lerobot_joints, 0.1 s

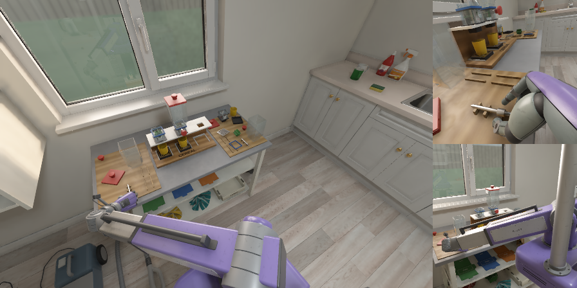R joints -37 69 154 -58 -77 166, 667 233 31, 71 -6 -70, -8 -100 0, 12, tips 15 26 122, 15 69 123, 7 36 86, -9 32 79, -18 32 70. Torso joints 692. Base. Camera 22 125 874, 58 -41 -71, -58 -82 0
{"j1.pos": -36.9, "j2.pos": 68.8, "j3.pos": 153.8, "j4.pos": -58.0, "j5.pos": -76.6, "j6.pos": 166.3, "grip.pos": 13, "thumb_x.pos": 15.0, "thumb_y.pos": 26.1, "thumb_z.pos": 121.6, "index_x.pos": 15.1, "index_y.pos": 69.3, "index_z.pos": 123.0, "middle_x.pos": 6.6, "middle_y.pos": 36.3, "middle_z.pos": 86.2, "ring_x.pos": -8.7, "ring_y.pos": 31.7, "ring_z.pos": 78.8, "little_x.pos": -17.9, "little_y.pos": 32.1, "little_z.pos": 70.2, "t1.pos": 691.5, "forward.pos": 0.0, "left.pos": 0.0, "turn_left.pos": 0.0}

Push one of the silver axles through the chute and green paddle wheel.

{"j1.pos": -36.9, "j2.pos": 68.7, "j3.pos": 154.2, "j4.pos": -58.0, "j5.pos": -76.6, "j6.pos": 166.3, "grip.pos": 13, "thumb_x.pos": 14.9, "thumb_y.pos": 26.2, "thumb_z.pos": 121.6, "index_x.pos": 15.7, "index_y.pos": 70.1, "index_z.pos": 122.7, "middle_x.pos": 6.6, "middle_y.pos": 36.4, "middle_z.pos": 86.3, "ring_x.pos": -8.6, "ring_y.pos": 31.8, "ring_z.pos": 78.3, "little_x.pos": -17.6, "little_y.pos": 32.5, "little_z.pos": 70.4, "t1.pos": 691.5, "forward.pos": 0.1, "left.pos": 0.0, "turn_left.pos": 0.0}
